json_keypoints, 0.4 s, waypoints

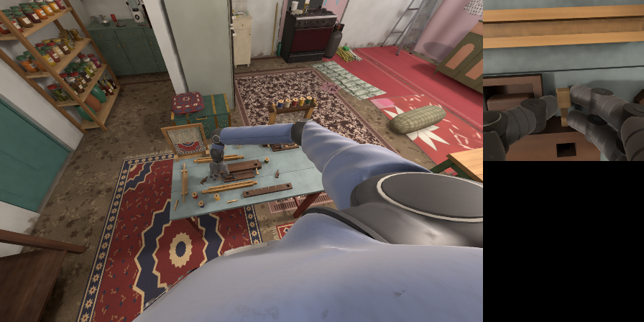R 709 -121 35, 3 4 -100, 31 95 5, 10, tips 0 -17 177, 15 16 178, -15 15 178. Base. Head -23 53. Camera 125 -35 998, 54 -23 -81, -40 -92 0
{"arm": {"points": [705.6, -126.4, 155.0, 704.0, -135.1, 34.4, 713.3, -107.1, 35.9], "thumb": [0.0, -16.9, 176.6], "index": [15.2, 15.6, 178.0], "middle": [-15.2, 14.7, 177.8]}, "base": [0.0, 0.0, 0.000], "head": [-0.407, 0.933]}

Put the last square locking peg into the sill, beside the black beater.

{"arm": {"points": [707.4, -126.0, 155.0, 703.0, -139.6, 34.3, 715.0, -102.5, 36.0], "thumb": [0.0, -22.3, 177.0], "index": [15.2, 21.3, 178.4], "middle": [-15.2, 21.0, 178.0]}, "head": [-0.405, 0.933]}
